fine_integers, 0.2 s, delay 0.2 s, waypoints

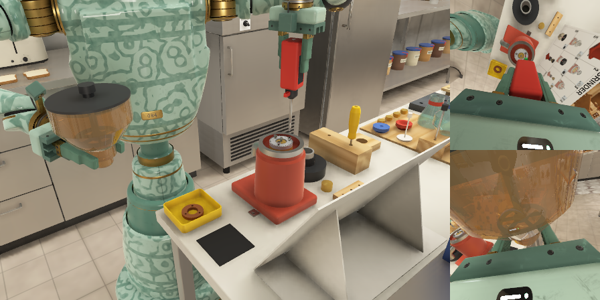R 516 -104 1080, 69 70 -18, 71 -70 1, 52. L 380 315 1156, 1 -1 -100, 84 54 0, 43. Base. Camera 1086 -38 1374, -85 22 -49, 27 96 -3
51611,-10376,108026,-19351,-8110,-16154,5160,37990,31492,115596,15004,27458,-26,4336,0,0,0

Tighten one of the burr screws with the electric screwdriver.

51644,-10361,107969,-19233,-8201,-16036,4140,38032,31426,115658,15198,27344,2,3376,6,26,7
